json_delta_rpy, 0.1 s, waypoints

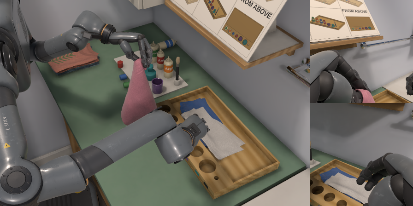R 525 -274 204, -4 53 -85, 92 36 18, 50, tips 17 13 124, 27 80 124, 6 80 125, -16 80 121. L 464 -61 313, 30 -63 -71, -90 6 -43, 0, tips 13 -44 122, 24 -49 124, 6 -53 126, -13 -48 121. Camera 261 -930 991, 19 70 -69, 96 -27 -1

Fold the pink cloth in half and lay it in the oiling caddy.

{"right": {"position": {"x": -0.2, "y": 0.4, "z": 0.2}, "rotation": {"roll": -0.8, "pitch": -0.2, "yaw": 0.1}, "grip": 0.54, "thumb": {"thumb_x": 0.1, "thumb_y": 0.1, "thumb_z": 0.0}, "index": {"index_x": 0.3, "index_y": -0.1, "index_z": 0.0}, "middle": {"middle_x": 0.0, "middle_y": 0.2, "middle_z": 0.0}, "ring": {"ring_x": 0.2, "ring_y": -0.9, "ring_z": 0.1}}, "left": {"thumb": {"thumb_x": 9.6, "thumb_y": -33.4, "thumb_z": -18.6}, "index": {"index_x": -1.7, "index_y": 22.7, "index_z": -12.0}, "middle": {"middle_x": 0.0, "middle_y": 15.0, "middle_z": -8.1}, "ring": {"ring_x": 0.4, "ring_y": 0.0, "ring_z": 0.0}}}
